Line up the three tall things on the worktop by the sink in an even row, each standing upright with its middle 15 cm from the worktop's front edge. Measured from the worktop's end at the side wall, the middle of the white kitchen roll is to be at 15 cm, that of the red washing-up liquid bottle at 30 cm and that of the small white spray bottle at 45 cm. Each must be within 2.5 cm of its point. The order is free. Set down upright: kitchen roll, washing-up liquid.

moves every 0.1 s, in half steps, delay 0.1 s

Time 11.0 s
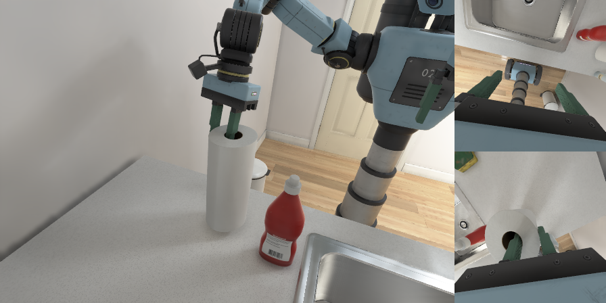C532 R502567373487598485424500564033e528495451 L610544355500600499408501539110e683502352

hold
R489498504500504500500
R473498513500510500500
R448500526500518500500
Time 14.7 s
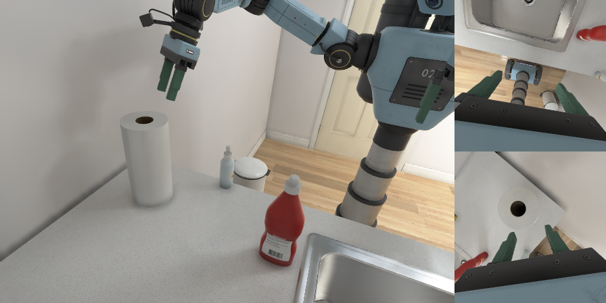C532 R469554405468593481450500586062e524498477 L610544355500600499408501539110e683502352

R565518513491466514500
R569544512492464512500e501552575
R570560509490464508500e509532563
R573572511490464506500e518506553
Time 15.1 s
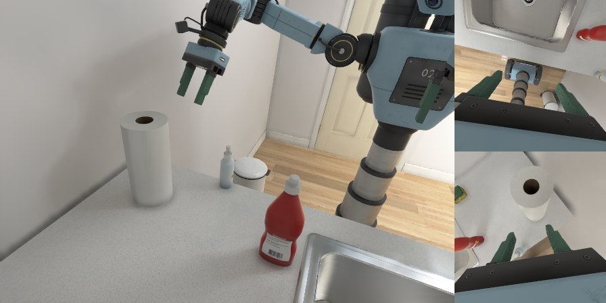C532 R483560408465587466429500571062e525507496 L610544355500600499408501539110e683502352

R574576514491464505500
R576578518491464505500
R574578519491466505500
R569572516491468504500
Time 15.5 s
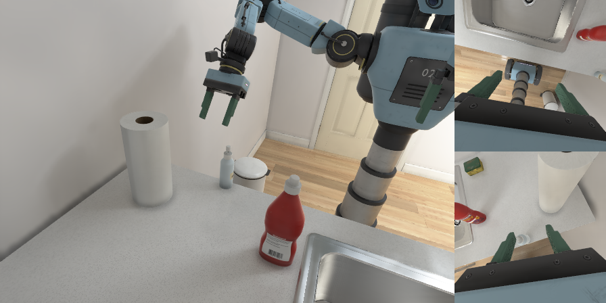C532 R498576411472583451413500550062e529506506 L610544355500600499408501539110e683502352

R561562513493472503500
R544544509494478502500
R528528506496486500500
R514514503
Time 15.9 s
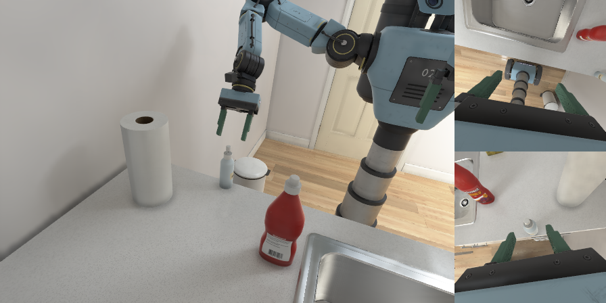C532 R510588413480579442405500532062e531506508 L610544355500600499408501539110e683502352

R504506500500498500500
hold
hold
R497506499
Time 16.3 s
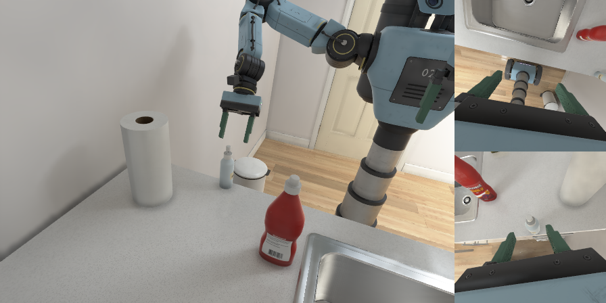C532 R511589413481579442405500531062e531506508 L610544355500600499408501539110e683502352

R497514497
R496526491
R495534487
R493542481
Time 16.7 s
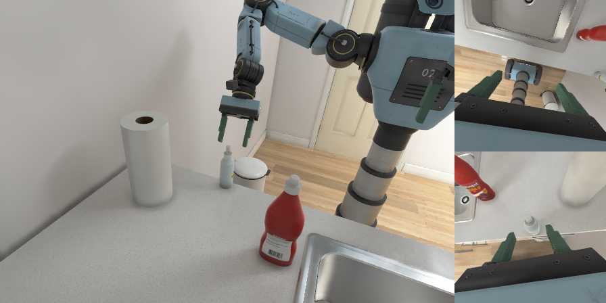C532 R510593412481579442405500531062e529509507 L610544355500600499408501539110e683502352

R491548478
R492550475
R492546475
R493538477
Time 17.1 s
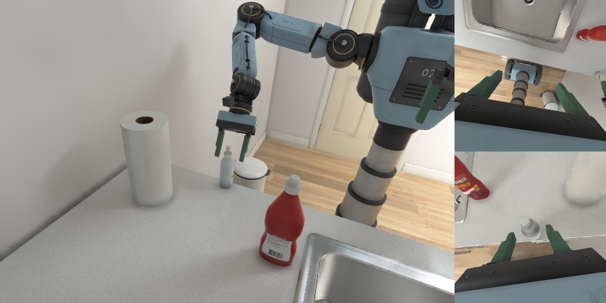C532 R508603407481579442405500531062e524520504 L610544355500600499408501539110e683502352

R493530481
R495522487
R497514493
R499506496
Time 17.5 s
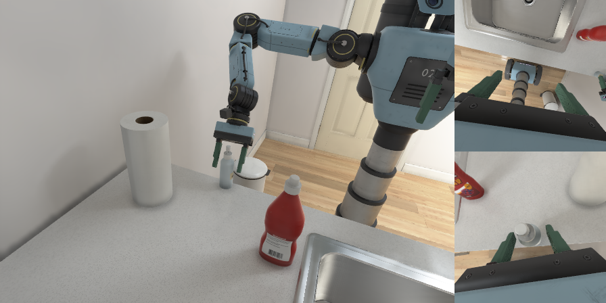C532 R507609403481579442405500531062e522528500 L610544355500600499408501539110e683502352

hold
hold
R500500500500500500473
hold
hold
